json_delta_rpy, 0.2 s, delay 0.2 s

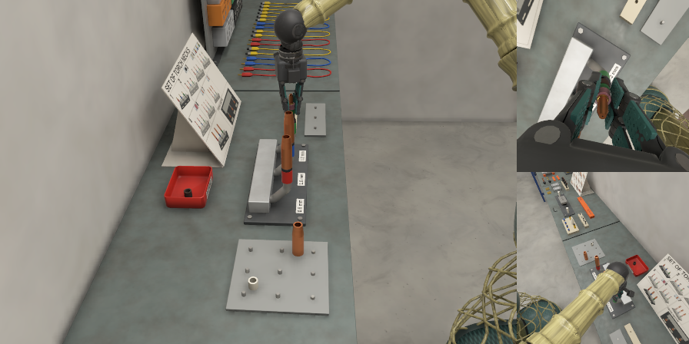R 690 -433 183, 0 0 -100, -100 -7 0, 17. Base. Camera 825 869 879, -2 -82 -58, -100 6 -5

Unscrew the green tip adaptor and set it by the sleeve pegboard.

{"arm": {"rotation": {"roll": -0.1, "pitch": 0.0, "yaw": 23.6}, "grip": 0.01}}
